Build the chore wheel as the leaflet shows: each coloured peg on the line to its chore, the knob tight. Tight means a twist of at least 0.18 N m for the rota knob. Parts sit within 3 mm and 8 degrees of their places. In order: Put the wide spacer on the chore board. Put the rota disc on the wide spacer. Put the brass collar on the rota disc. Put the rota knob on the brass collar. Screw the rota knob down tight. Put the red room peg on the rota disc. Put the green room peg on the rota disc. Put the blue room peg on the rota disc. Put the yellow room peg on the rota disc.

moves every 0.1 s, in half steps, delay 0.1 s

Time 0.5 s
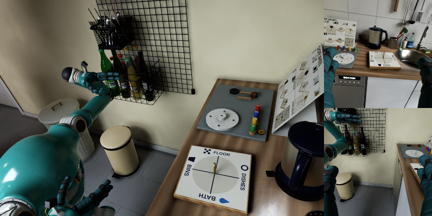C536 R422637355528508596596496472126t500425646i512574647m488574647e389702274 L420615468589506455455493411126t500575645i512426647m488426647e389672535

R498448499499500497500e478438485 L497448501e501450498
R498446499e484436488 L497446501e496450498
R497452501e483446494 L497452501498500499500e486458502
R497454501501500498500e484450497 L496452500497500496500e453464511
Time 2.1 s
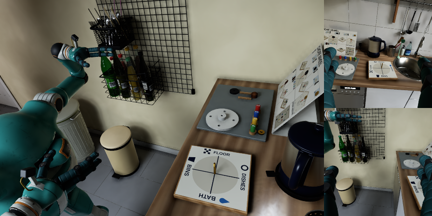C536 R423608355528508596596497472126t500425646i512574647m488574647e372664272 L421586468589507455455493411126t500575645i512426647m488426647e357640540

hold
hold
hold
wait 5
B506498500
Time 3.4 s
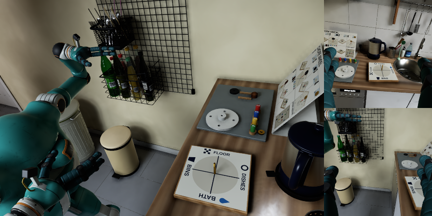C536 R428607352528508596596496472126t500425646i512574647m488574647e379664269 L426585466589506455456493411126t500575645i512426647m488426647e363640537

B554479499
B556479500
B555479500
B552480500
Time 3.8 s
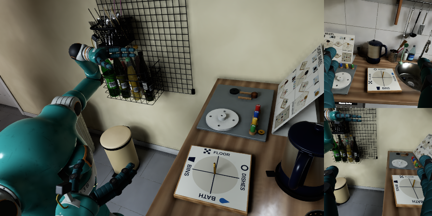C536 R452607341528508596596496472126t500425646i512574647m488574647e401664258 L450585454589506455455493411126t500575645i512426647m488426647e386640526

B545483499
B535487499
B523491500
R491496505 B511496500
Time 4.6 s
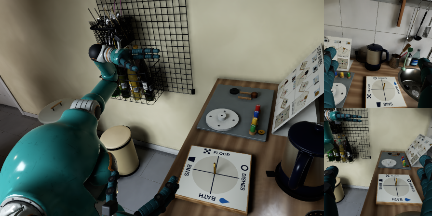C536 R474607330528508596596496472126t500425646i512574647m488574647e424664248 L472585444589506455455493411126t500575645i512426647m488426647e409640516

hold
hold
hold
hold
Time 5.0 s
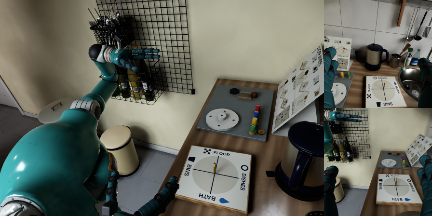C536 R474607330528508596596496472126t500425646i512574647m488574647e423664248 L473585444589506455455493411126t500575645i512426647m488426647e409640516

hold
R500500496 L515500510494500504500t500498500i500502500m500502500
R500500491 L533502520487502509500t500490500i500510500m500510500
R499500488 L552508531480504515500t500488500i500512500m500512500
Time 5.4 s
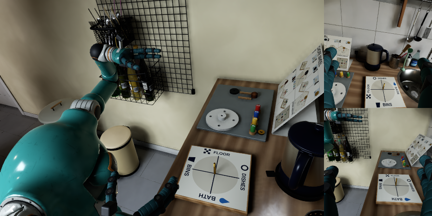C536 R474607330528508596596496472126t500425646i512574647m488574647e423664248 L475585445589507454455489411126t500573646i512428647m488428647e409640516

R500500487 L571516538476504517500t500489500i500511500m500511500
R501500485 L585526536474504521500t500492500i500511500m500511500
R499500484 L590536529477504525500t500494500i500511500m500511500
R497500483 L589544518480504524500t500495500i500511500m500511500
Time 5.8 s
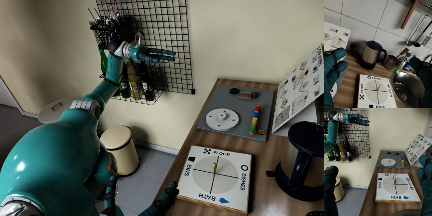C536 R474607327529508596596496472126t500425646i512574647m488574647e422664247 L491589452585511449455467417099t500560646i512443647m488443647e410643515

R498500481 L588550506484504524500t500494500i500511500m500511500e513474502
R500500482 L585558494489506523500t500493500i500511500m500511500e514462502
R500500482 L581562483493506523500t500492500i500504500m500504500
R500500482 L577564472498506523500t500491500i500504500m500504500
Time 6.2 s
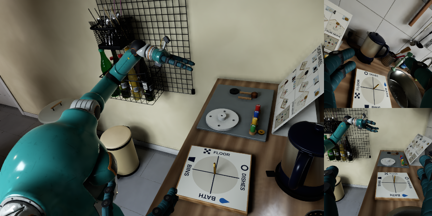C536 R474607323528508596596496472126t500425646i512574647m488574647e421665247 L511602453580521444459450424079t500552646i512456647m488456647e413637516

R498500481 L568562464501506521500t500491500
R498500486 L550552469504506515500t500495499i500508499m500508499
R500500491 L532538475506504510500t500501500i500501500m500501500e517438493
R498500495 L525532476507504508500t500496500i500503500m500503500e514432489
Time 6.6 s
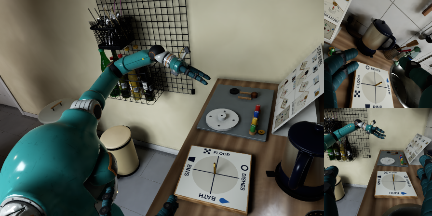C536 R473607319529508596596496472126t500425646i512574647m488574647e420666247 L524614446573533440463446425065t500543646i512461646m488461646e419625515

R499500493 L526532477506504510500t500498500i500497500m500497500e523450489
R500500491 L526536477511504510500i500498500m500498500e538488489
R500498491e503502499 L525540476514504509500e551522491
R501500494e497500501 L525550474515504511500e559540488
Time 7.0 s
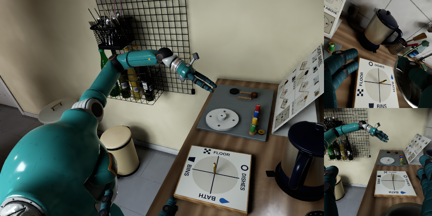C536 R473608317528508596596496472126t500425646i512574647m488574647e420666247 L530622441569542441465449422065t500541646i512460647m488460647e425615512

R498496495 L524542474518504509500
R500504491 L523560475525504512500
R501502489 L519566483532504513500
L514558498535502510500
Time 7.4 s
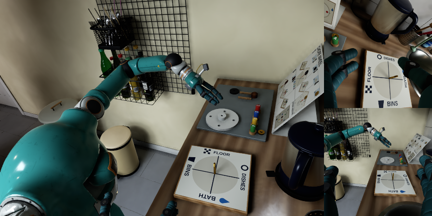C536 R473607316528508596596496472126t500425646i512574647m488574647e419666247 L535634436563557447466459415065t500542646i512459647m488459647e438623509

L507552514537500506500
L500546529537500506500
L494542541537498506500
L489538555535496506500
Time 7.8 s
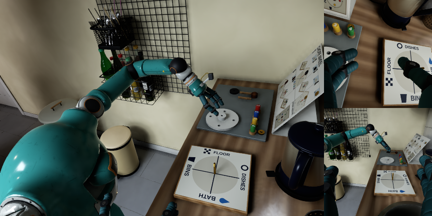C536 R473607315528508596596496472126t500425646i512574647m488574647e419666247 L536646441560572465468482407065t500542646i512459647m488459647e444624506

L483534567535494506500
L476530579534494507500
L470526587533492509500
L463522591530490507500
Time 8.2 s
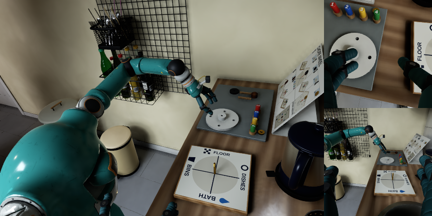C536 R473607315528508596596496472126t500425646i512574647m488574647e419666247 L532653457557581488472506404065t500542646i512459647m488459647e440620507

L459518591526488506500
L455514589523488507500
L450514587520488509500
L444514584517488510500
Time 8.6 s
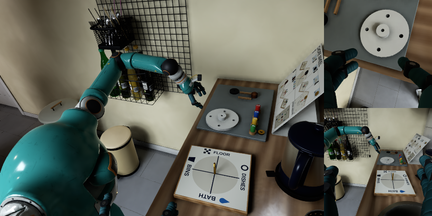C536 R473607315528508596596496472126t500425646i512574647m488574647e419666247 L522657478553584509480523405065t500542646i512459647m488459647e429611510

L441514583515488510500
L437514576512486508500
L440514567510486507500
L450510549506490505500
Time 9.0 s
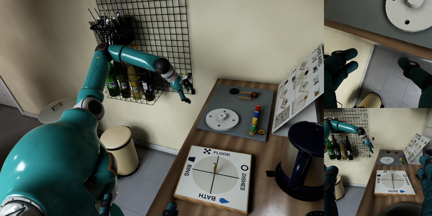C536 R473607315528508596596496472126t500425646i512574647m488574647e419666247 L509661496546586523488532406065t500542646i512459647m488459647e416597509

L465508532502494505500
L483504516501496503500
hold
hold
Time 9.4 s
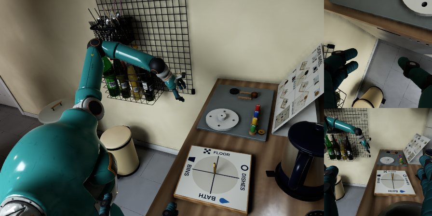C536 R473607315528508596596496472126t500425646i512574647m488574647e419666247 L502662502542586527491534406065t500542646i512459647m488459647e409589506

hold
B500501499
B501504498
B501508496
B502512493
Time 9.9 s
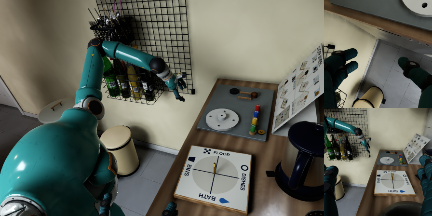C536 R473607316529508595596496471126t500425646i512574647m488574647e419666247 L503662502542586527491534406065t500542646i512459647m488459647e410589506

B503515491
B503518489
B504521487
B505524485
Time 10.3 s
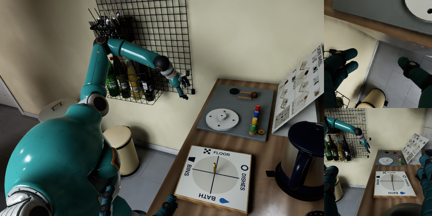C536 R473607320532508594595496468126t500425646i512574647m488574647e417666253 L509662506543586526488534407065t500542646i512459647m488459647e415589512

B505527484
B505530482
B506532481
R499500502 B507533480
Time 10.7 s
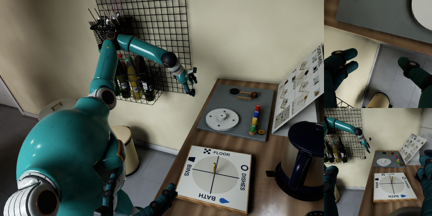C536 R473607327536508593593496464126t500425646i512574647m488574647e414666264 L518662511544586524484534407065t500542646i512459647m488459647e425590522

B507535479
B507536478
B507537478
B507537477
